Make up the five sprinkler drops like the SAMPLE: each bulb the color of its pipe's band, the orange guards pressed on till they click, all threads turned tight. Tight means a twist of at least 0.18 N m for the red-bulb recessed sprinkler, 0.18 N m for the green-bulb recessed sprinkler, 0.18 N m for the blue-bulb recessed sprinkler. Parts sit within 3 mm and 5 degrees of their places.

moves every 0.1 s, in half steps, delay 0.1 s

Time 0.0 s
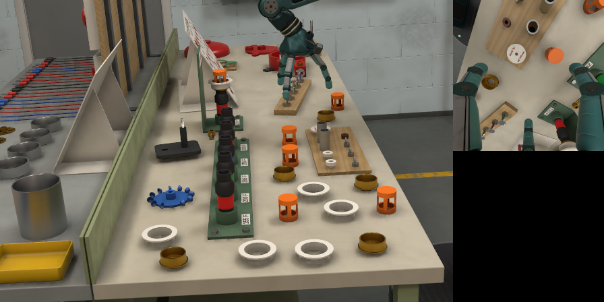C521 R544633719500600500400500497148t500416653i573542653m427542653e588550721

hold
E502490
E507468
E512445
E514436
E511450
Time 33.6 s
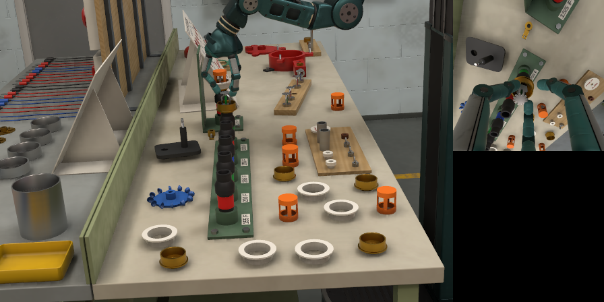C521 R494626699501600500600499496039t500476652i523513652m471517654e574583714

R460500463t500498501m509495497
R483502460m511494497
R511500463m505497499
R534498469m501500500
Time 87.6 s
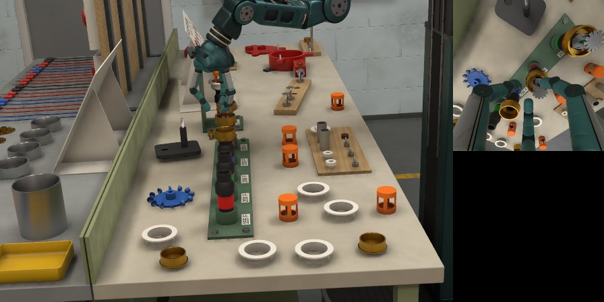C521 R491626663500600500599500517042t500474652i531518655m477513653e565575699

R548500502i490494497
R535498522i491495497
R517502540i496498499
R500504549i500500501
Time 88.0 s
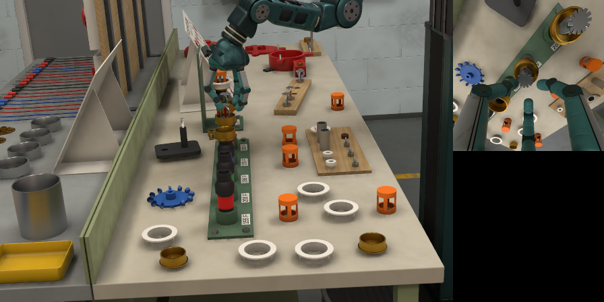C521 R498626664499600499598501517039t500467654i521512652m477513653e571579702

R483504550i502501501
R473502538t500511498
R463500512t500508498
R459500489t500501500
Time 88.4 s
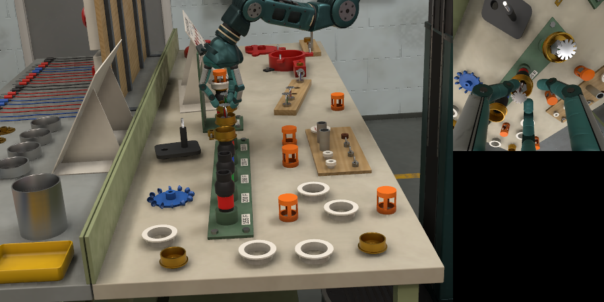C521 R493627672501600500599499517038t500476652i523513653m473515654e568578704

R461498467m504498499
R469496456m509495497
R491496458t500498500m511493496
R518500465t500499500
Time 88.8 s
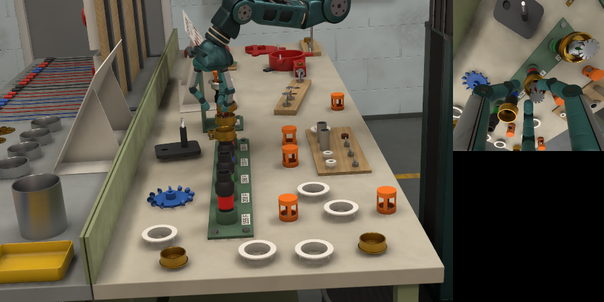C521 R488627664501600500599499517036t500474652i523513653m477513652e563574699

R541498477m501500500
R553500487i496497498m498501501
R548498502i491495497
R535498520i491495497
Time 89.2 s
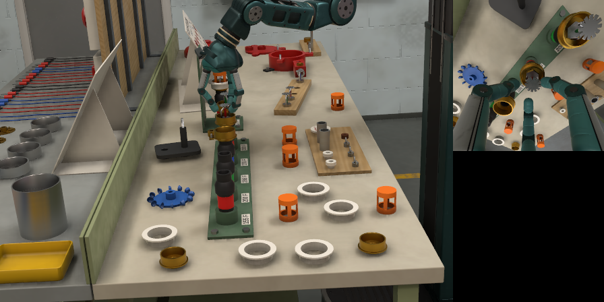C521 R496626663500600500599500517037t500474652i524514653m478513652e569578700

R516502537i497498499
R497504550i500500501
R483504552t500508498i502501501
R473504538t500511497
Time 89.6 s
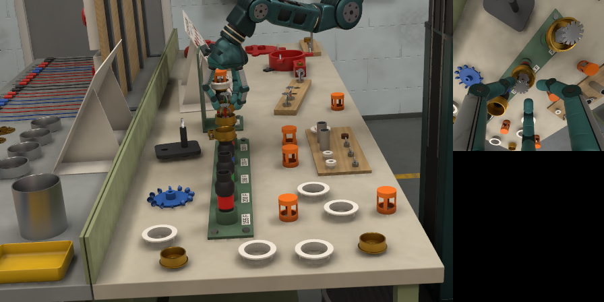C521 R496627670500600500599500517038t500470653i522513653m477513652e571580704

R464500510
R460498487t500501500
R461498467t500498501m504498499
R467498456m509495498
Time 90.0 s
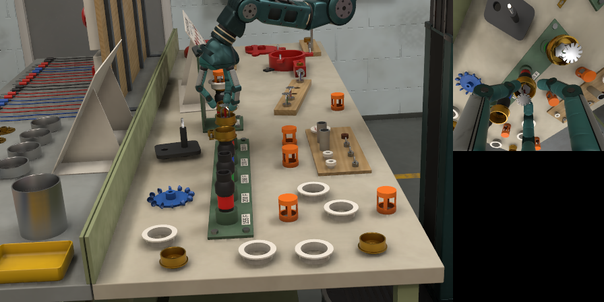C521 R491627670501600500599499517041t500476652i523513653m469518655e566577703

R493498458m511494497
R518498465m505497498
R538498478m501500500
R553500487i495497498m499501500
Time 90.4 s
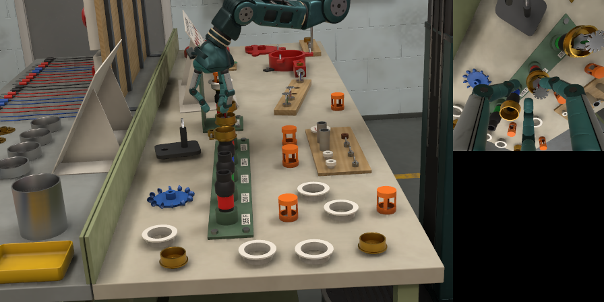C521 R490627663500600500599500517040t500474653i530517655m479512652e565575699

R551500501i491495498
R535500518i491495497
R514502539i497498499
R497504550i501500500
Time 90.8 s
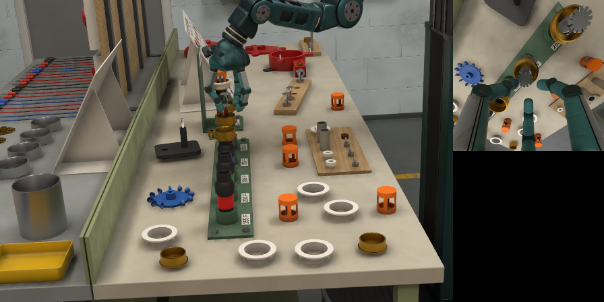C521 R498626664499600499598501517038t500468654i521512652m478513652e572580702

R483504552t500507498
R475502538t500510497
R464498510t500508497
R460500487t500501499
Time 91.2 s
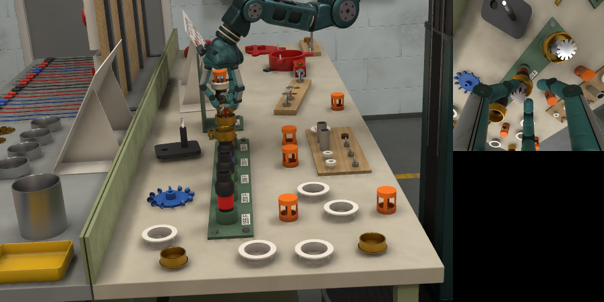C521 R493627672501600500599499517037t500475652i523513652m474515653e568578704

R461500467t500499500
R467500458t500498501m508495498
R491500460m510494497
R518498465t500499501
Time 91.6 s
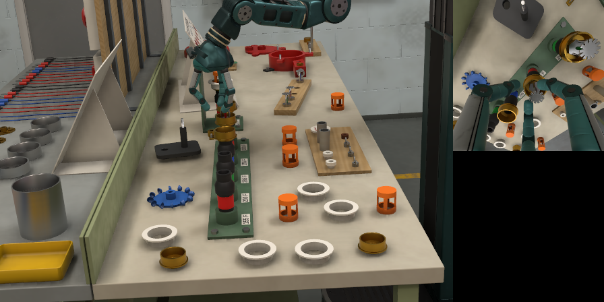C521 R488627664501600500599499517036t500474652i523513652m477513652e563575699

R541498477m501499500
R553498487m499501501
R549498500i491495498
R533500518i492495498
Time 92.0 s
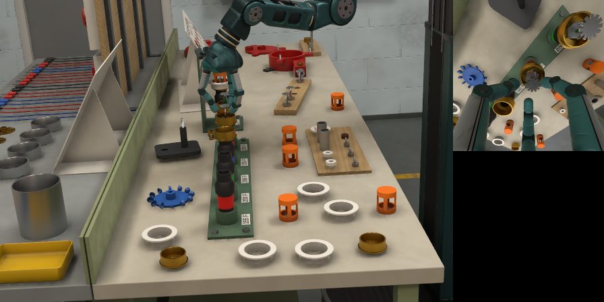C521 R496626662500600500599500517037t500474653i525514653m478513653e569578700

R514504539i497498499
R497504550i500500499
R483504552t500507498i501501500
R475502538t500510497
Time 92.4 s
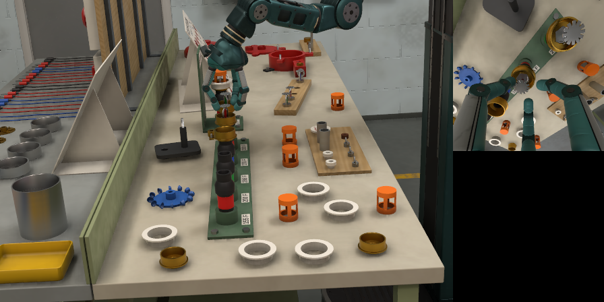C521 R496627668500600499599501517040t500466654i522512652m478513653e572580703

R464498510t500507498
R460500487t500501500
R461500467
R467498456t500498500m508495497
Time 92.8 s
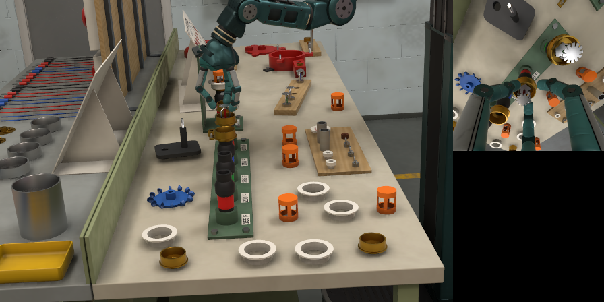C521 R490627669501600500599499517041t500475652i522513652m470518655e565576702

R491496458t500499500m510494496
R518498465t500499500
R540498479m501500500
R555500487m499501501
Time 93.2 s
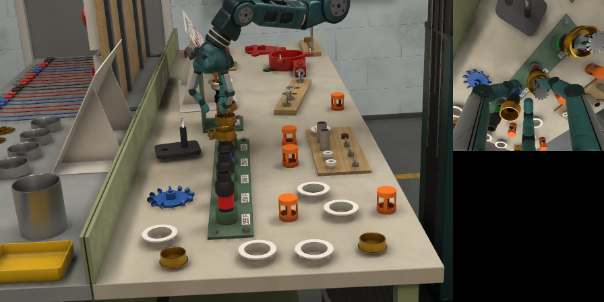C521 R489627663500600501599500517039t500474652i529516654m479512651e563575699

R551500499i491495498
R535500518i492495497
R516502537i497498499
R497504550i501500500
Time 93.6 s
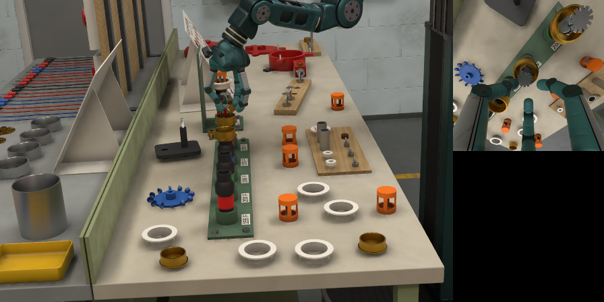C521 R498626664499600499598501517038t500468654i521512652m478513652e572580702

R480504553t500507498
R472504542t500511498
R463498512t500508498
R460498487t500501500
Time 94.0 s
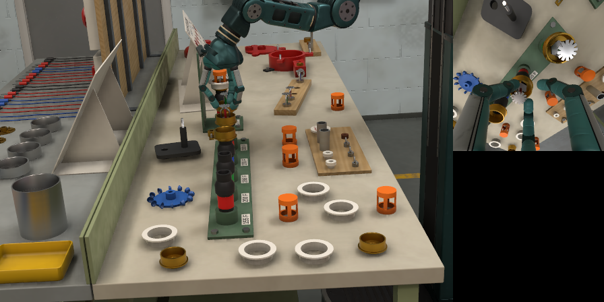C521 R493627672501600500599499517038t500476652i523513652m473515654e568578704

R461498465t500498500
R467496456m509495497
R493496458m511494496
R518498469
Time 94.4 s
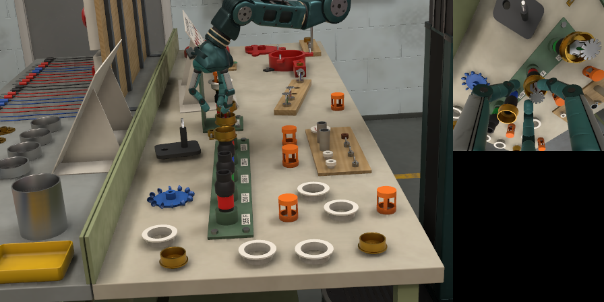C521 R488627664500600500599500517036t500474652i523513652m478513652e563574699

R531500497m501500500
R535502520i496498499m498501501
R523502520i494497498
Ri498499499
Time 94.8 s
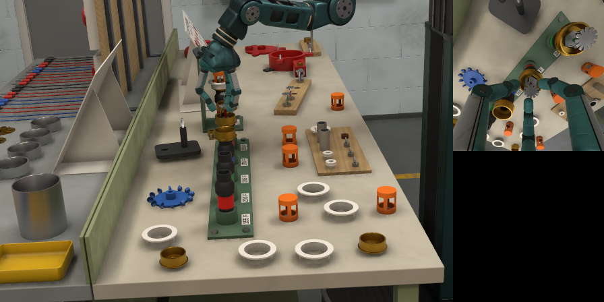C521 R493627666500600500599500517036t500474652i523513652m478513652e568578702

Ri499500500
hold
hold
hold
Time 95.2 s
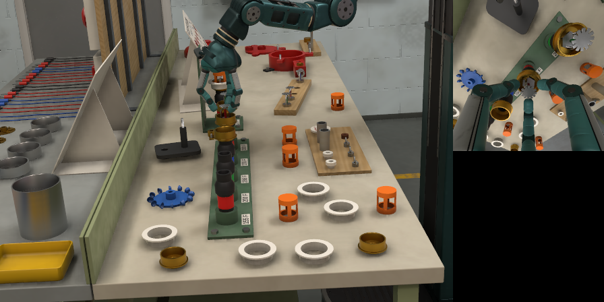C521 R493628667500600500599500517036t500474652i523513652m478513652e568578702

hold
hold
Rt500505500i495497500m504498500
R498498500500502500500t500510500i491495500
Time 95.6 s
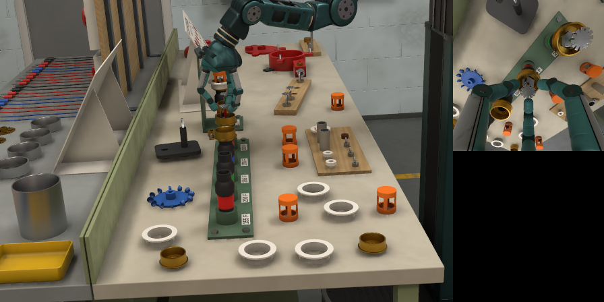C521 R493627666500600500599500517035t500474652i523513652m478513652e568578702

R500498500500504500500t500507500i496498500m504498500
R500500500500510500500t500504500i495497500m504498500
R502500500500544500500i497498498m503498499
R502500500500584498500t500505498i492496497m507496497
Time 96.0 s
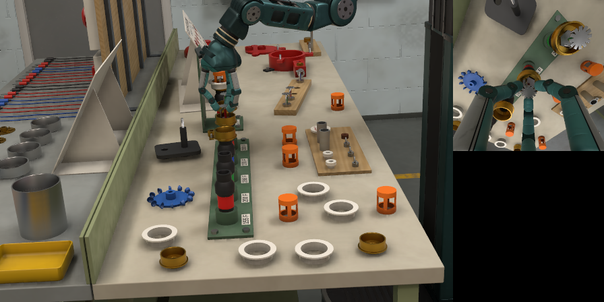C521 R493627667500600500600500502025t500480653i518510653m481511653e567577700

R500502500502604500500t500509496i489494494m511494494
R500500500502606500500t500510495
R500498500500606500500t500508496i492495496m509495496
R498496500500600500500t500508496m510494495
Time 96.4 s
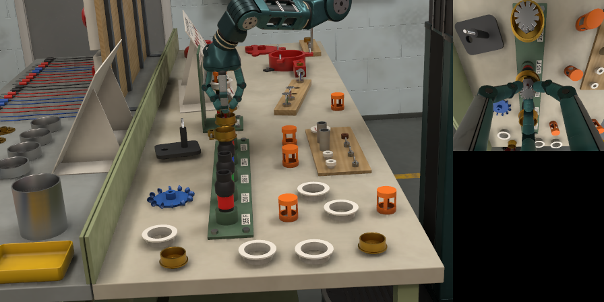C521 R493628667501600499574499433022t500481652i516509652m481511652e561571693

R498496500502564500500t500505498i495497498m507495497
R498494500502526500500i494496497m508495496
Rt500506498i492495496m509494496
Rt500507497i490494495m510493495
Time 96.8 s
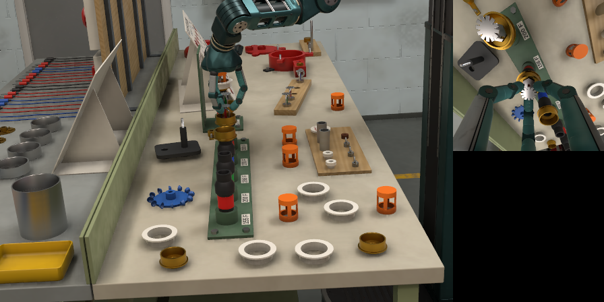C521 R493628667501600500552500414023t500482652i517510652m481511652e557566689

Rm511493495
Rm511493494
R500492498m511493494
R498490498
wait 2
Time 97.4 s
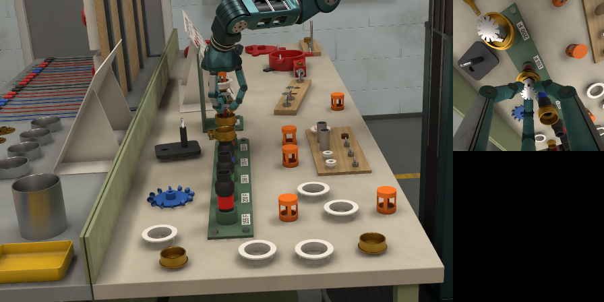C521 R493628667501600501552500414023t500482652i517510652m481511652e556566689

hold
Rt500513493i480489488m520488488
Rt500522487i470483478m530483479
Rt500525485i466481474m533481475
Ri467482474
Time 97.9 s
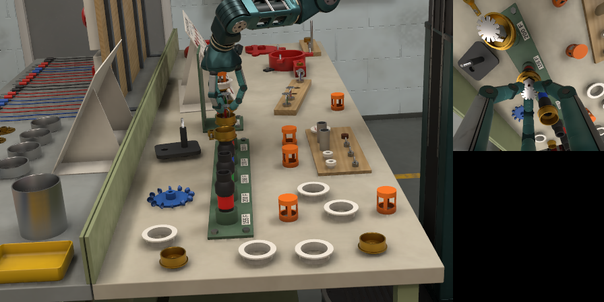C521 R493628667501600501552500414018t500484650i515508652m483510652e556566689

Ri469482475
Rt500515491i479488484m522487485
R499474496497498504500t500504498i494496497m506497497
R499474494497488504500t500498501i502501502m497501502
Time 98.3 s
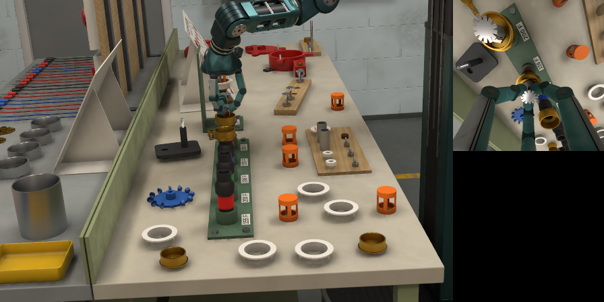C521 R493630667501600501552500415011t500487649i511506650m486508650e556566689

R499476494498448502500t500497501i503502501m497502501
R499480494498404502500t500498500
R502486498498382502500t500500499i500500498m499501499
R504494501498380502500t500497498i501501497m496502499
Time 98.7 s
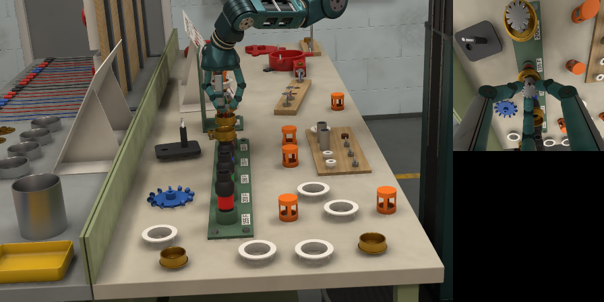C521 R493626666501600500590500457025t500480652i519511653m482511652e563573695

R502502500500382500500t500495499i503502498m495503500
R500504502500390500500t500493500i505503499
R498502502500428502500t500494502i504502501m498501501
R498502502500472502500t500498501
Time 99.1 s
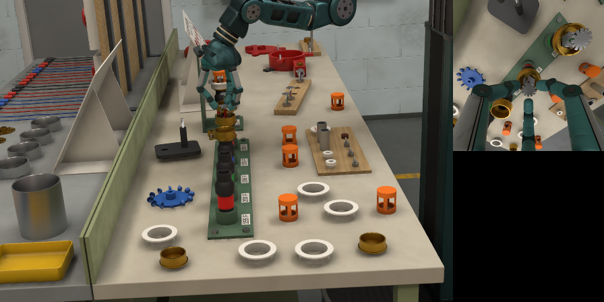C521 R493626666500600500596500528036t500474651i522513651m477513652e567578702

Rt500500501
R504500503500500498500
R502500500
hold
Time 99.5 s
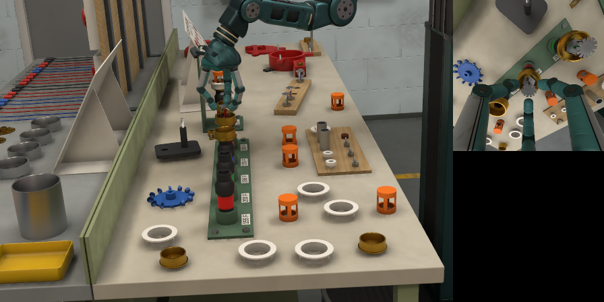C521 R493626666500600500595500530036t500474652i523513652m477513652e567578702

hold
hold
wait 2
R502502502
R502504502
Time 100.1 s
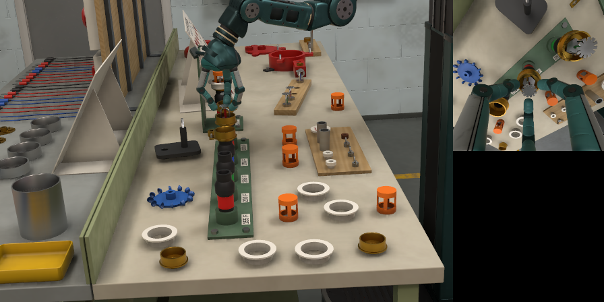C521 R493627666500600500595500530036t500474652i523513652m477513652e567578702

R502504502
hold
hold
hold
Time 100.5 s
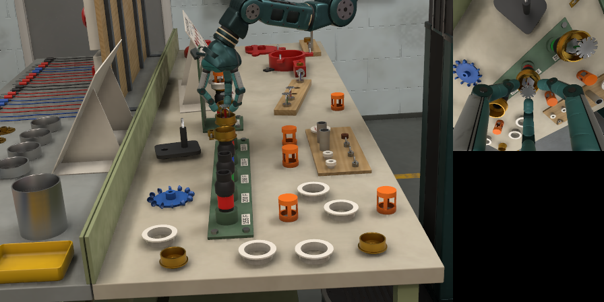C521 R493627667500600500595500530036t500474652i523513652m477513652e568578703

Rt500505500i496498500m504497500
Rt500510500i491495500m509495500
Rt500504499i496498499m505497499
Rt500512495i485491493m516491492
Rt500520489i477487485m525486483
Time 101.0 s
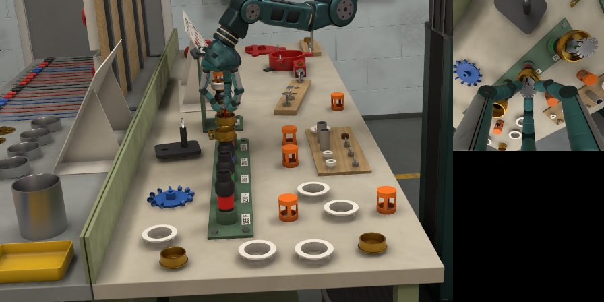C521 R493627666500600500595500530024t500479652i517510651m483510652e568578703

Rt500523487i473485482m528484480
Rt500518491i480488488m522487486
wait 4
R500496500
hold
hold
R500496502500526500500
R500496502500552500500
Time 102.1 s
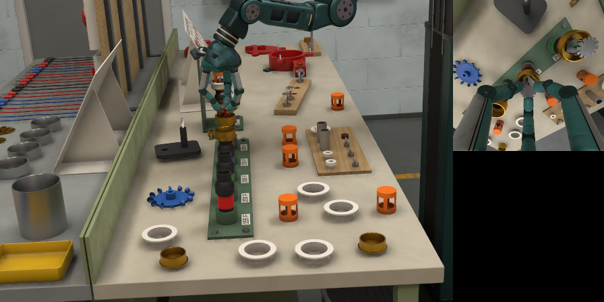C521 R493627666500600500596500528021t500481651i516509651m483510651e568578702

R500496502500562500500t500519490i479487486m523486485
R500496502500558502500t500521488i476485483m526484481
R500496502500538502500t500524486i473484480m529482478
R500496502500516500500t500525485i471483479m531481477
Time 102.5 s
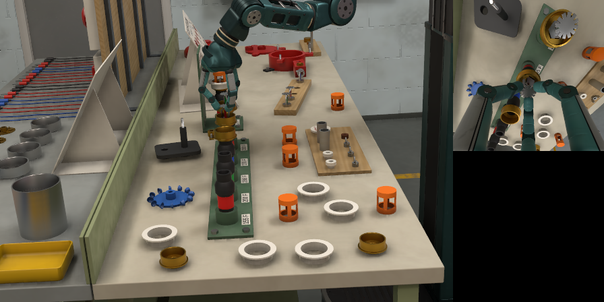C521 R493627666500600500599500488021t500481651i516509651m483510651e567577699

Rm531481477
Rm530481477
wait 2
Rt500513494i484491491m517490490
Rt500499500i499500500m501500500
Ri501500500m499500500
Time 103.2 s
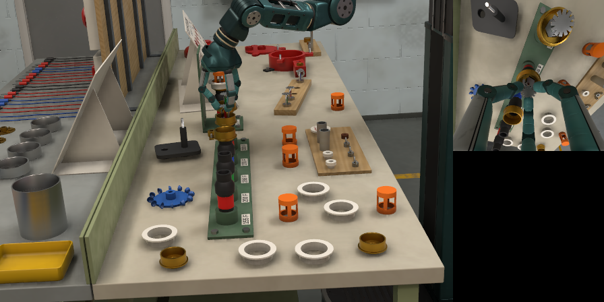C521 R493627666500600500599500486022t500481651i516509651m483510651e566576699

Rt500499500i501501500m499500500
Rt500499499i501501499m500500499
Rt500498500i502501500m499500499
Rt500492500i506504500m494503499
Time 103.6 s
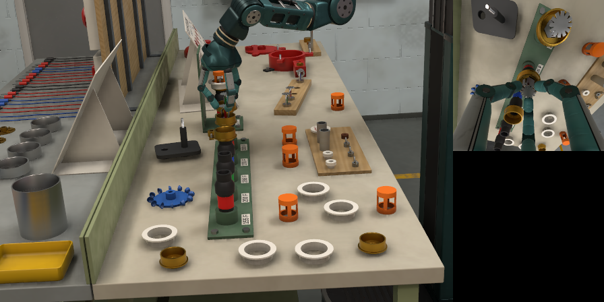C521 R493627667500600500599500484027t500478651i518511651m480512652e566576699

Rt500492501i507504501m493504500
Rt500494501
Rm497502501
R500498500i502501501
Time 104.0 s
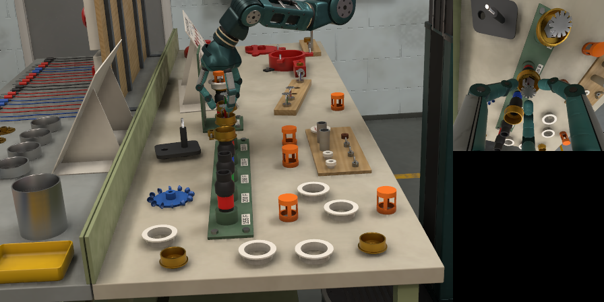C521 R493627667500600500599500484042t500471652i525514652m474515652e566576699

R500492500m500500501
R500484500t500499500
R500480500
R503474507500502500500
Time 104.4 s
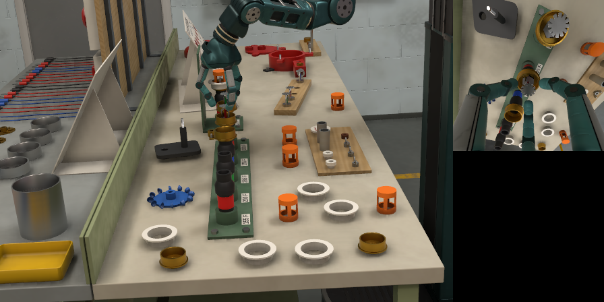C521 R493625667500600500599500484044t500470652i526515652m473515653e566576698

R510466524500506500500
R518466550500512500500
R527472578500518500500
R534482595500522500500
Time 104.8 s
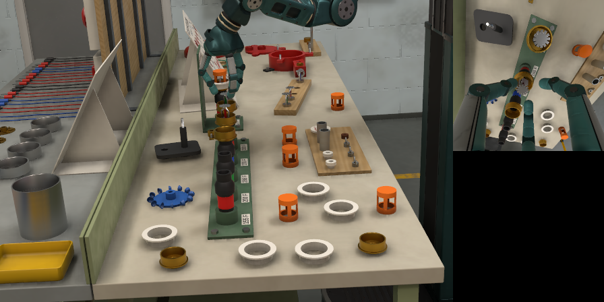C521 R496618676500600500597500476044t500469652i526515652m474515653e569579703

R539490604500524498500
R539498604502524498500
R537502604502526498500
R537504602502526498500
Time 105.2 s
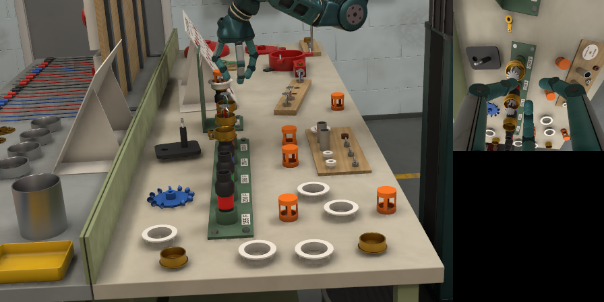C521 R505616698500600500591500459044t500469652i526515652m474515653e578584712

R535504602500524500500
R537506602500524500500
R537508604502524500500
R537510604502524498500
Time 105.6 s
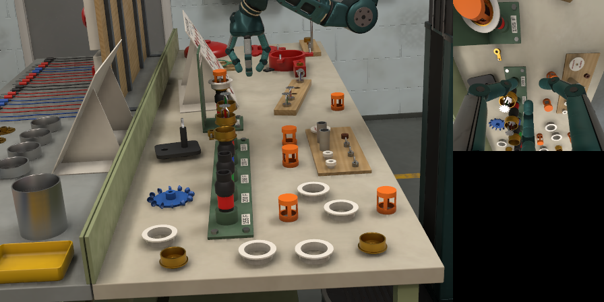C521 R511617717500600499584500445044t500469652i526515652m474515653e585586718

R537512602502524498500
R537512602502524498500
R537512602502524500500
R537512602502526500500
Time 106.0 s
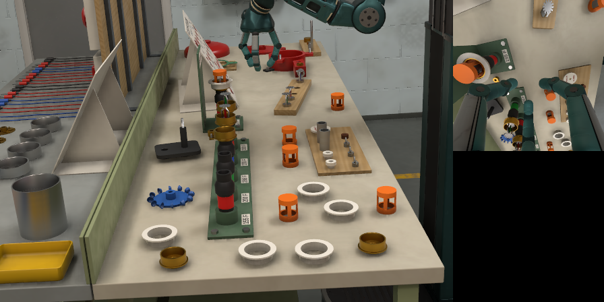C521 R519620739500600500573499431044t500469652i526515652m474515653e592588722

R537514602502526500500
R535516602502524500500
R537516602502524498500
R537516602502524498500
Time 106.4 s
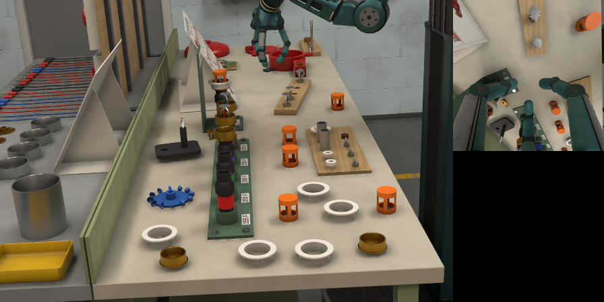C521 R528623763500600499557499418044t500469652i526515652m474515653e596588725

R535516604502524500500
R535518602502524500500
R537518602502524500500
R537520602502524500500
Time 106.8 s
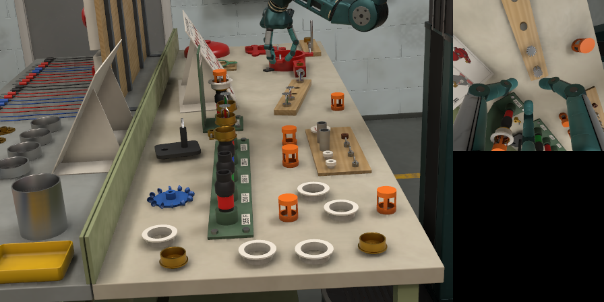C521 R536627785500600499541499409044t500469652i526515652m474515653e594587730

R535520602502524498500
R533520601502524498500
R533520601502524500500
R535522602502524500500
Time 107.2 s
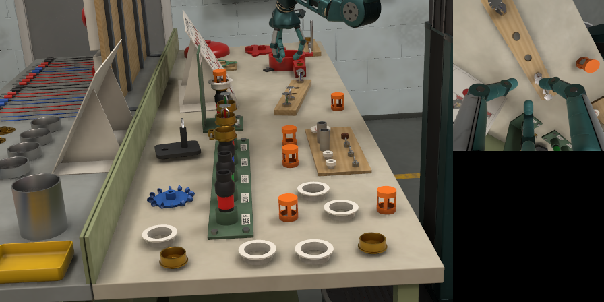C521 R544632807500600499525499403044t500469652i526515652m474515653e590585740

R535524600502524500500
R535526602502524498500
R535528602502524498500
R531528591502522500500
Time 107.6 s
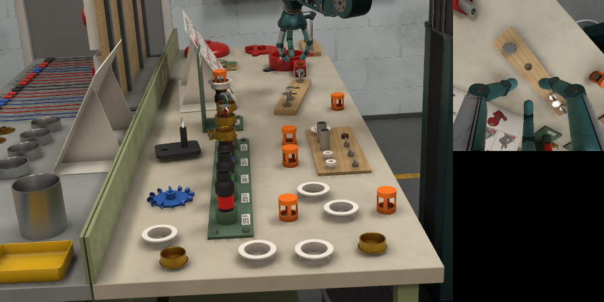C521 R552637828500600499507499400044t500469652i526515652m474515653e586580754

R525528577502518500500
R518524558502514500500
R510520536502508500500
R505514517502504500500
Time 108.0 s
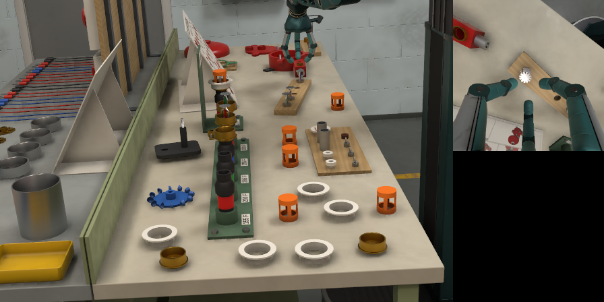C521 R556643841500600499497499400044t500469652i526515652m474515653e584574765

R501510506
hold
R498502500
hold
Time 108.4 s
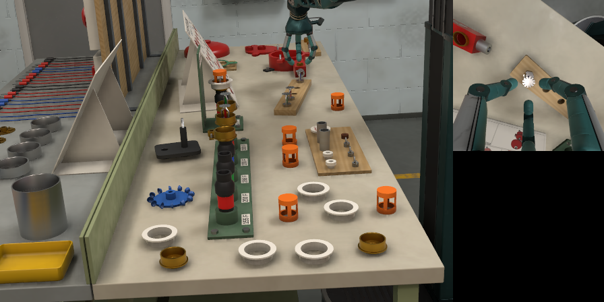C521 R557644842500600500496500400044t500469652i526515652m474515653e584573766

hold
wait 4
R500502498
hold
hold
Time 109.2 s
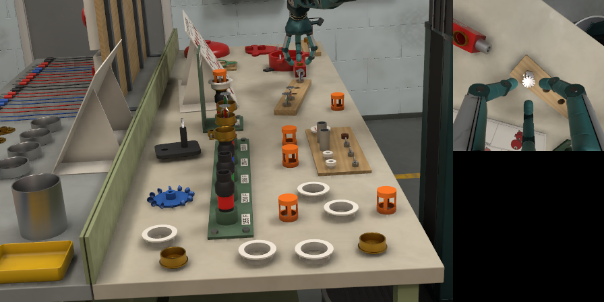C521 R557644842500600500496500400044t500469652i526515652m474515653e584574765

hold
R500518500t500504500i496498500m504498500
R502536500
R502544500t500502501i499500500m501499500
R500538500t500506498i492495496m509495496
